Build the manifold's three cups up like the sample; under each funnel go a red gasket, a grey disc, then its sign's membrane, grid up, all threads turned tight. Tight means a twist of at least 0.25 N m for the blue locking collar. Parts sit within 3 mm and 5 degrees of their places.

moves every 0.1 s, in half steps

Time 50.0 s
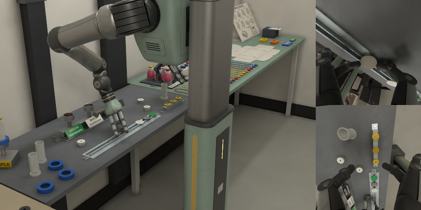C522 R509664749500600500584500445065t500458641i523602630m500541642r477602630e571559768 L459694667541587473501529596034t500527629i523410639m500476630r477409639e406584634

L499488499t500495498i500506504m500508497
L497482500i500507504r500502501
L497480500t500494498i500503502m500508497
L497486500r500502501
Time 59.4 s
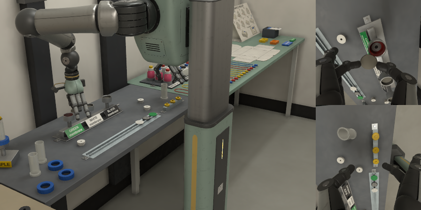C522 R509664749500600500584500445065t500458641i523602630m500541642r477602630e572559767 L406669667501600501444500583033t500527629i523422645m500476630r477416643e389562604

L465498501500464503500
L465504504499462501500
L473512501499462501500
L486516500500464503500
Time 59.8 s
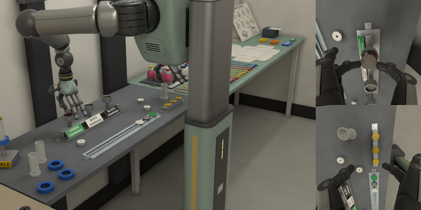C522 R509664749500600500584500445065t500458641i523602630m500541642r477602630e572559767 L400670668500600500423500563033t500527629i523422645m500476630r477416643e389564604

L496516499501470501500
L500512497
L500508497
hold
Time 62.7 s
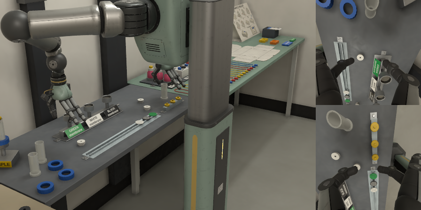C522 R505669740500600500584500445045t500466632i523600632m500529631r477600632e563560770 L400663631500600500417500556067t500543641i523397629m500459642r477401632e390559569

R467544429t500499498e408530520 L503492400
R465548423i500504496r500504496 L503494400
R463552422 L505494401
R465552426 L503498402
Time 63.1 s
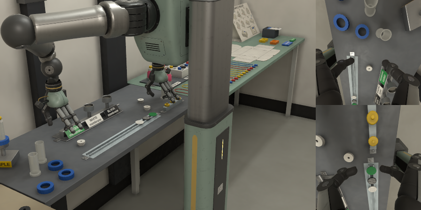C522 R497680724501600500584500445049t500466630i523600632m500533631r477600632e541568773 L401662609500600500417500556066t500542641i523397629m500459642r477401632e398558546

R469550430499502501500i500503498r500503498 L503498402
R474548442 L504500412
R482542459i500503497r500503497 L504502429500498500500
R489536474i500501499r500501499e462526487 L505506448
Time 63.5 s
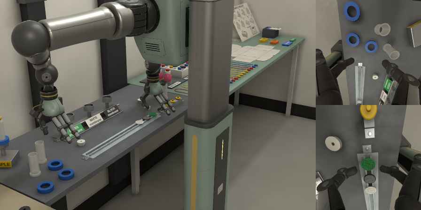C522 R492691712500600500583500444049t500466631i523602629m500533631r477602629e524579769 L401662591500600501417500555066t500542641i523397629m500459642r477401632e412559528

R497524491 L503508469
R500514500 L503508483
R503506503
hold
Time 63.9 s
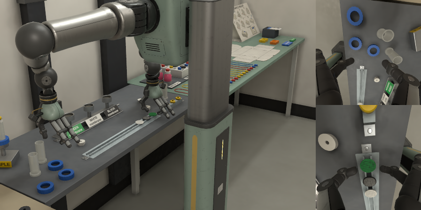C522 R491694712500600500583500445049t500466631i523602629m500533631r477602629e522581768 L401664588500600500417500555066t500542641i523397629m500459642r477401632e416560524

hold
hold
L501498499
hold
hold
R503500500
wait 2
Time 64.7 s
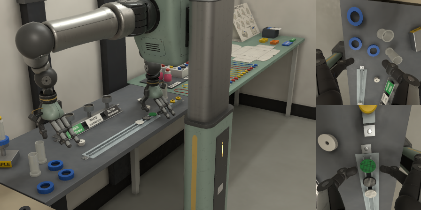C522 R492694712500600500583500445049t500466631i523602629m500533631r477602629e522581768 L401664588500600500417500555066t500542641i523397629m500459642r477401632e416560524

hold
R503506500t500503498m500496499
R500512500t500507498m500493499
Rt500510498m500490499
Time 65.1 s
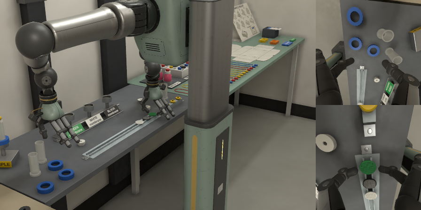C522 R491695712500600500583500445042t500469629i523602629m500529631r477602629e522582768 L401664588500600500417500555066t500542641i523397629m500459642r477401632e416560524

Rt500500499m500499499
Rt500504499i500497503m500494498r500497503
R503500500t500503500i500500499m500498500r500500499
Rm500496501
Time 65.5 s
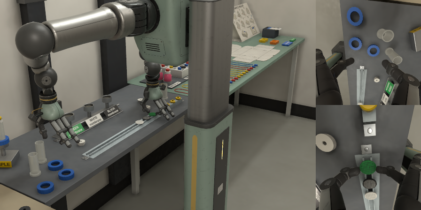C522 R491695712500600500583500445033t500473629i523601631m500524630r477601631e522582768 L401664588500600500417500555066t500542641i523397629m500459642r477400632e416560524

Rt500499500i500501499m500501501r500501499
Rt500500499i500502498m500497498r500502498
R503498500t500502499i500499500m500493497r500499500
R503490500t500505498i500496503m500491496r500496503
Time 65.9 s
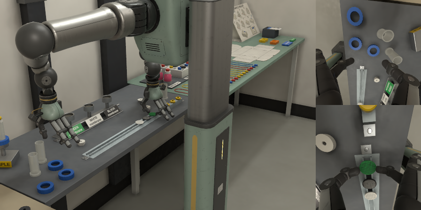C522 R492695712500600500583500445033t500472629i523597634m500523630r477597634e522582768 L401664588500600500417500555066t500542641i523397629m500459642r477400632e416560524

R500480500t500506498i500494505m500492497r500494505
R486468491i500495503r500495503 Lr500496496
R468462484i500497502r500497502
R447460474
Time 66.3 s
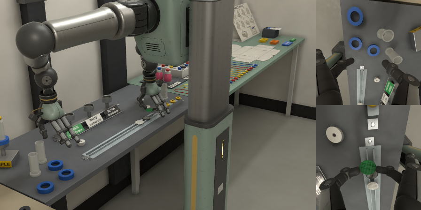C522 R486688710500600500583500445033t500473629i523590639m500523630r477590639e518580768 L401664588500600500417500555066t500542641i523397629m500459642r477400632e416560524

R430460465i500494503r500494503
R419462459e406484469
R414466457e407484462
R412468457i500494503r500494503e414486457
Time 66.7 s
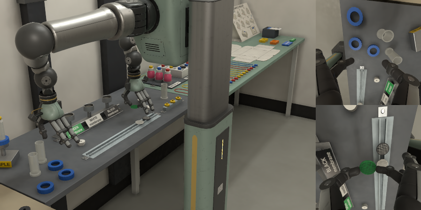C522 R468680701500600500583500445033t500473629i523584642m500523630r477584642e499577761 L401664588500600500417500555066t500542641i523397629m500459642r477400632e416560524

R414470457i500494503r500494503e422488453
R413470456e425484451
R410472456
R410474456e430472445
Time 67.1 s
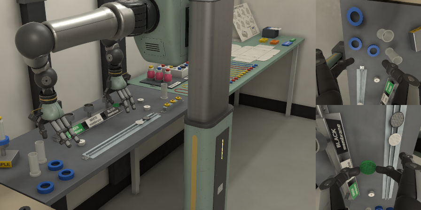C522 R448674691500600500583500444033t500473629i523579644m500523630r477579644e482574750 L401664588500600500417500555066t500542641i523397629m500459642r477400632e416560524

R412476457e430462439
R410476456e436472434
R412480455e445488431
R410480456e449494427
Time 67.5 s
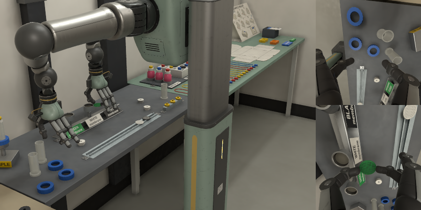C522 R427670681500600500583500444033t500473629i523579645m500523630r477579645e468568736 L401664588500600500417500555066t500542641i523397629m500459642r477400632e416560524

R409482457e452490424
R413486459
R416490459
R429496463
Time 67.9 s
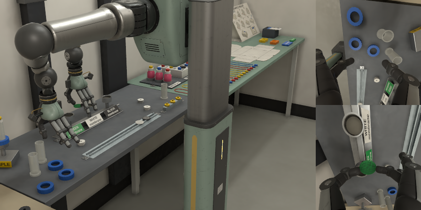C522 R407667671500600500583500444033t500473629i523579645m500523630r477579645e459566718 L401664588500600500417500555066t500542641i523397629m500459642r477400632e416560524

R444502474
R464508482
R480512491
R494508497
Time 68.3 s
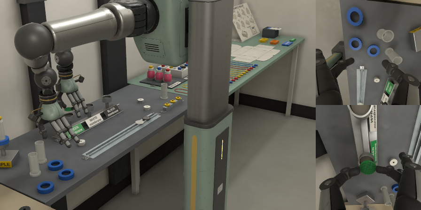C522 R400669668500600500583500444033t500473629i523579645m500523630r477579645e455568706 L401664588500600500417500555066t500542641i523397629m500459642r477400632e416560524

R500500500500500500500
hold
hold
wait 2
R504498501
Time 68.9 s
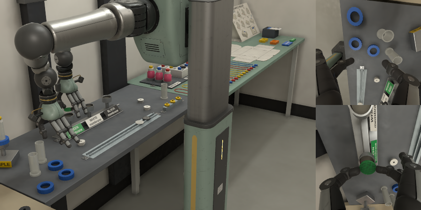C522 R399669668500600500583500445033t500473629i523579645m500523630r477579645e455568706 L401664588500600500417500555066t500542641i523397629m500459642r477400632e416560524

hold
R504498501
hold
Rt500506497i500499501m500492498r500499501
hold
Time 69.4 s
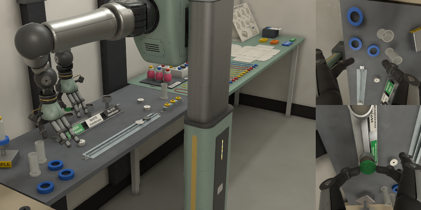C522 R400669668500600500583500444033t500473629i523579645m500523630r477579645e455568706 L401664588500600500417500555066t500542641i523397629m500459642r477400632e416560524

R501504501
R500516503
R499522501
R500520500
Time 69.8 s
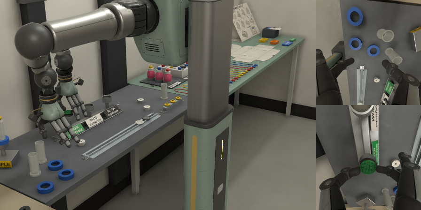C522 R399673668500600500583500444033t500473628i523578645m500524631r477578645e455570705 L401664588500600500417500555066t500542641i523397629m500459642r477400632e416560524

R501512501
R504504501
hold
hold
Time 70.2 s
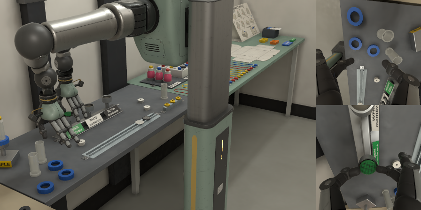C522 R399674668500600500583500445033t500473628i523578645m500524631r477578646e455571704 L401664588500600500417500555066t500542641i523397629m500459642r477400632e416560524

hold
R503500500t500503499m500495498
R501502501t500499500m500499500
Rm500501500
R503500500
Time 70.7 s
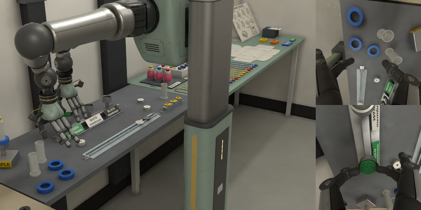C522 R399675669500600500583500444033t500473628i523578646m500524631r477578646e455572704 L401664588500600500417500555066t500542641i523397629m500459642r477400632e416560524

Rt500498500m500502500
Rt500496500i500511494m500505500r500511494
Ri500517490r500517490
Ri500517489r500517489
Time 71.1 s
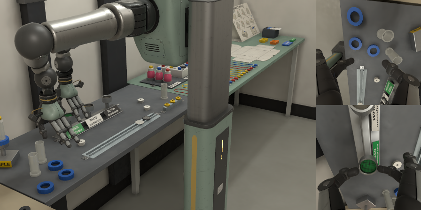C522 R399675668500600500583500445041t500470628i523590639m500528631r477590639e455572704 L401664588500600500417500555066t500542641i523397629m500459642r477400632e416560524

Ri500514490r500514490
Ri500509492m500500499r500510492
R503496500i500506495m500500499
R503482500t500497502i500504497m500504501
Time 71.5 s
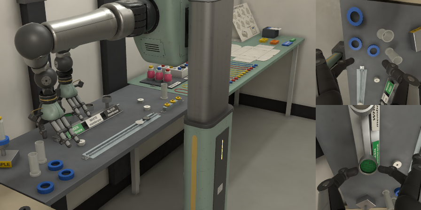C522 R399675668500600500583500445042t500469628i523601631m500529631r477601630e455572704 L401664588500600500417500555066t500542641i523397629m500459642r477400632e416560524

R507468502t500497502
R527464508r500501499
R551470515
R573486521i500501499
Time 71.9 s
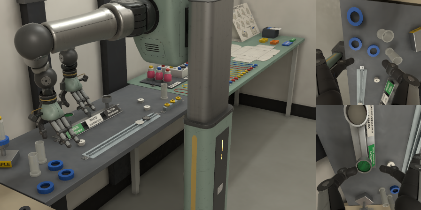C522 R404669670500600500583500445048t500466630i523601630m500533632r477602629e457568712 L401664588500600500417500555066t500542641i523397629m500459642r477400632e416560524

R590500524
R597510526
R596514524
R594518523
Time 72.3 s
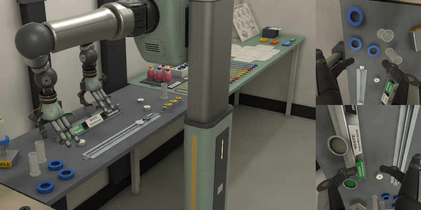C522 R424670675500600500583500444049t500466630i523601630m500533632r477602629e464569729 L401664588500600500417500555066t500542641i523397629m500459642r477400632e416560524

R592520523e536508554
R593522524i500502498
R593524524
R592526523
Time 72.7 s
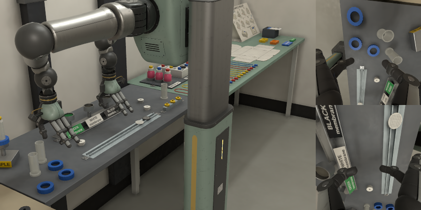C522 R446676681500600500583500444049t500466630i523601631m500533632r477602629e472572740 L401664588500600500417500555066t500542641i523397629m500459642r477400632e416560524

R592528523
R590532524
R586534523
R584536521
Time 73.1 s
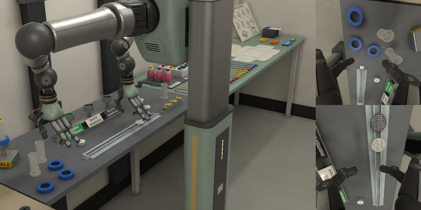C522 R466683686500600500583500445049t500466630i523601631m500533632r477602629e482578748 L401664588500600500417500555066t500542641i523397629m500459642r477400632e416560524

R577538520
R559538515
R538536511e522520509
R520530506e511514503
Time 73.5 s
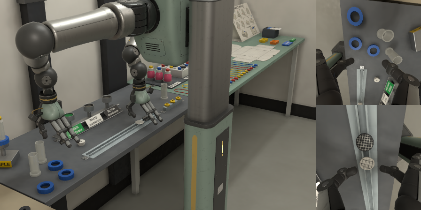C522 R477692689500600500583500445049t500466630i523601631m500533632r477602629e490584752 L401664588500600500417500555066t500542641i523397629m500459642r477400632e416560524

R507520502
R503510500
hold
hold
hold
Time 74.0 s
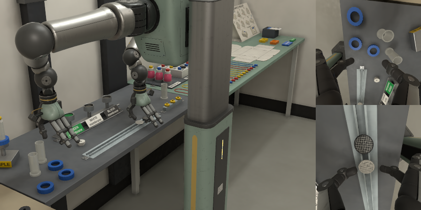C522 R477694689500600500583500445049t500466630i523601631m500533632r477602629e490586752 L401664588500600500417500555066t500542641i523397629m500459642r477400632e416560524

R499498501
R494498503
hold
hold
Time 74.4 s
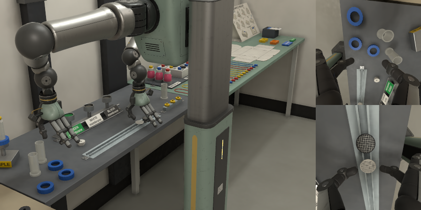C522 R476694689501600500583500445049t500466630i523601631m500533632r477602629e490585752 L401664588500600500417500555066t500542641i523397629m500459642r477400632e416560524

R501498501
hold
R503500500t500501499i500502498m500499499
R503506500t500505499m500495499
R501510501t500508499m500492499
R503508500t500506500i500502498
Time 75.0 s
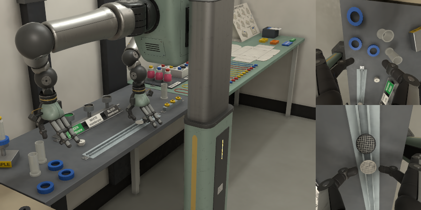C522 R476695689501600500583500445042t500469630i523600631m500529631r477602629e490586752 L401664588500600500417500555066t500542641i523397629m500459642r477400632e416560524

R503502500t500504498i500501499m500495498r500499501
Rt500502499i500502498m500499499r500501500
Rt500504500m500496500
hold
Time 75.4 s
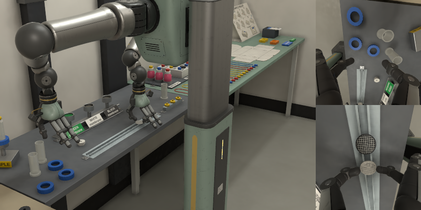C522 R476695689501600500583500445034t500473629i523600632m500525630r477603629e491586752 L401664588500600500417500555066t500542641i523397629m500459642r477400632e416560524

Rt500501500m500500501
Rt500500499i500502498m500497498r500499500
R503498500t500502498i500499500m500493497r500497502
R503490500t500504498i500496503m500491496r500494505
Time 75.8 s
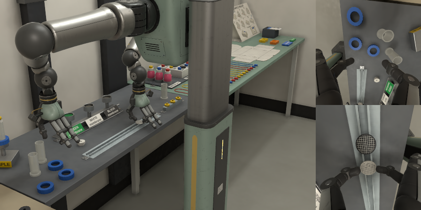C522 R476695689501600500583500445033t500473629i523598633m500524630r477599632e491586752 L401664588500600500417500555066t500542641i523397629m500459642r477400631e416560524

R500480500i500494504m500492497r500494505
R490468501t500506498i500495503m500491497r500495504
R474458505i500498502r500496503
R450452506
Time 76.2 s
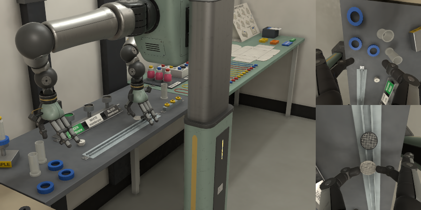C522 R473689690500600500583500445033t500473629i523588641m500524631r477592638e489582753 L401664588500600500417500555066t500542641i523397629m500459642r477400631e416560524

R433452506i500501499r500497502
R419452508
R414456511t500506497i500498501m500491496e466454485
R412460510i500496502e466458482
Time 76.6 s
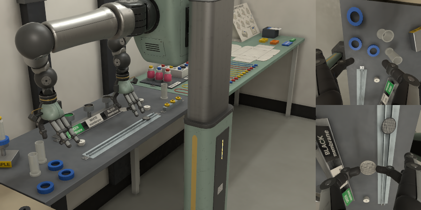C522 R456679692501600500583499445033t500473629i523588640m500524631r477589640e483573750 L401664588500600500417500555066t500542641i523397629m500459642r477400631e416560524

R411462508
R406466510i500496502r500499501
R408472511i500495502
R409476510
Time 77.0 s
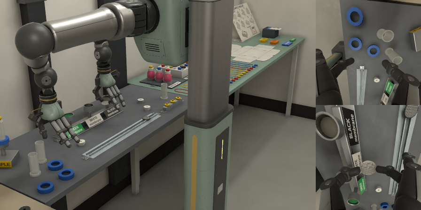C522 R435672694501600500583499444033t500473629i523583643m500524631r477589640e475567745 L401664588500600500417500555066t500542641i523397629m500459642r477400631e416560524

R412482510i500495502r500500499
R428498509
R445510506500500503500
R470518504
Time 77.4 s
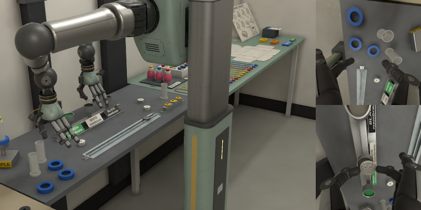C522 R418671695501600500583499445033t500473629i523579644m500524631r477584643e469566737 L401664588500600500417500555066t500542641i523397629m500459642r477400631e416560524

R493520501
R503514500
R504504501
hold
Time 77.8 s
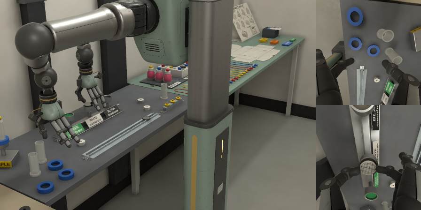C522 R417674695500600500583500445033t500473629i523579644m500524631r477584643e468568735 L401664588500600500417500555066t500542641i523397629m500459642r477400631e416560524

R503498500500500500500
Rt500505498m500493497r500504498
R504502501t500502499m500498499r500501499
R506504503t500499500m500501500r500499500
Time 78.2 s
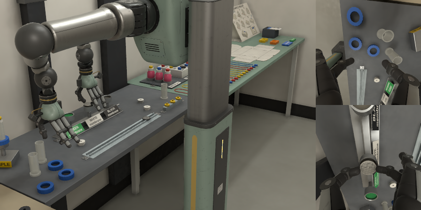C522 R417674695500600500583500445033t500473629i523579644m500524631r477585642e468569735 L401664588500600500417500555066t500542641i523397629m500459642r477400631e416560524

R504504501r500499501
R503504500t500498500m500501500r500497502
Rt500497500i500508496m500504500r500504498
Rt500496500i500516491m500505500r500511493
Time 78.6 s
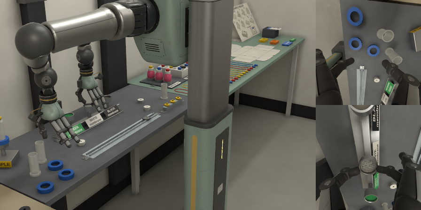C522 R417675696500600500583500445036t500472629i523580644m500525631r477584643e468569735 L401664588500600500417500555066t500542641i523397629m500459642r477400631e416560524

Rt500497500i500516490m500504500r500515489
Ri500515490
Ri500510493r500506495
Ri500507495r500505496
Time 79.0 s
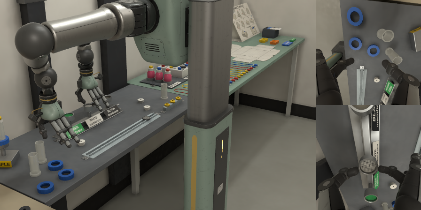C522 R417675695500600500583500445042t500469629i523600632m500529631r477594636e468569735 L401664588500600500417500555066t500542641i523397629m500459642r477400631e416560524

R501496501
R503480500t500496501m500504501
R508466500i500501499r500504497
R531466503t500497501r500504497
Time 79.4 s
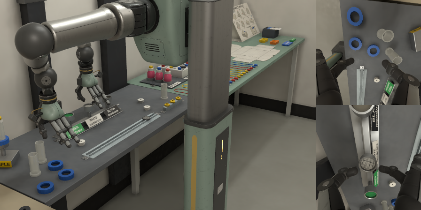C522 R417672695500600500583500445047t500467630i523602630m500531632r477597634e469567737 L401664588500600500417500555066t500542641i523397629m500459642r477400631e416560524

R561478505r500504497
R585496507r500504496e535492544
R600514509 Le494498506
R603524509
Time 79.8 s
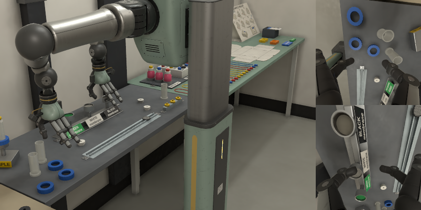C522 R434671697500600500583500445049t500466630i523602629m500533632r477601630e477565746 L402664588500600500417500555066t500542641i523397629m500459642r477400631e416560524

R606528509
R603532509
R602536507
R602538507
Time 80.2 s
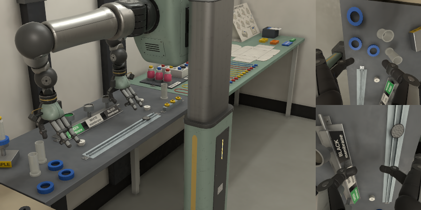C522 R456678699500600500583500445049t500466630i523602629m500533632r477602629e488571755 L401664588500600500417500555066t500542641i523397629m500459642r477400631e416559524

R599538507
R596540507
R585540507
R569540505
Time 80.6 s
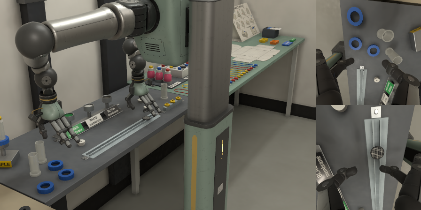C522 R477687700500600500583500445049t500466630i523602629m500533632r477602629e499578761 L401664588500600500417500555066t500542641i523397629m500459642r477400631e416559524

R551536504
R527528502
R510520502
R501510501
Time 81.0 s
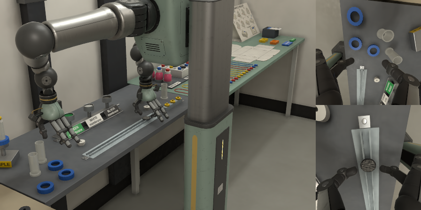C522 R484693701500600500583500445049t500466630i523602629m500533632r477602629e504583762 L401664588500600500417500555066t500542641i523397629m500459642r477399631e416559524

hold
hold
hold
R503506500t500503499m500497499
R503512500t500507499m500493499
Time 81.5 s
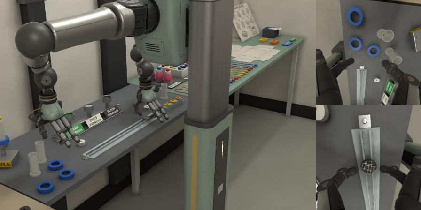C522 R483694701500600500583500445049t500466630i523602629m500533632r477602629e504583762 L401664588500600500417500555066t500542641i523397629m500459642r477399631e416559524

Rt500510499m500490499
Rt500500499m500499499
Rt500504498i500497502m500494498r500497503
Rt500503500i500500499m500497500r500501500
